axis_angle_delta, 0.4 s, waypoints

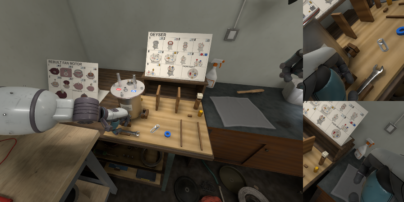R 637 -385 371, 1 0 -100, 98 19 1, 11, tips 24 36 133, 26 81 135, 9 55 92. L 576 243 61, 1 0 -100, -94 34 0, 9, tips 24 -37 133, 27 -78 135, 9 -54 93. Base. Head 11 40. Camera 228 16 574, 76 14 -64, 19 -98 0

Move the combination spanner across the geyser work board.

right position: 0.0 0.0 0.0; gripper: 1.1; thumb: 0.0 0.0 0.0; index: 0.0 0.0 0.0; middle: 0.0 0.0 0.0
left position: 0.5 -1.5 -2.3; rotation: -0.03 -0.05 -1.00 0.5; gripper: 0.9; thumb: 0.0 0.0 0.0; index: 0.0 0.0 0.0; middle: -0.1 0.0 -0.1
base: 0.0 0.0 0.0
